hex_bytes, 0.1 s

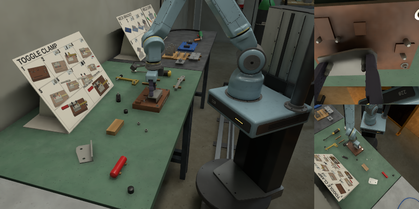R -13 450 957, 1 100 -4, 13 4 99, 58. Base. Camera 1363, 0 49 87, 100 -1 0

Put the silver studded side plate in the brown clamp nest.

7FF7FE8148098017FD54A800800800
